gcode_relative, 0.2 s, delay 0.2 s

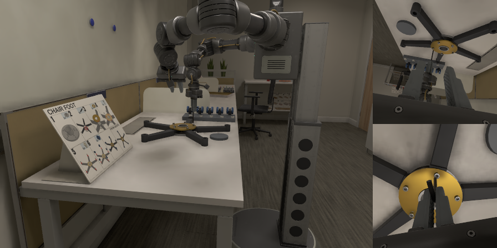R 466 -163 141, 0 -1 -100, -73 68 0, 5. L 450 267 306, 0 -71 -71, 100 0 0, 30. Base. Camera 142 1365 429, 23 -94 -24, -97 -24 0

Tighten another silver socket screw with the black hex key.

T1 G91 G1 X5.2 Y-2.5 Z1.8 A0.2 B0.2 C19.1 S0.0
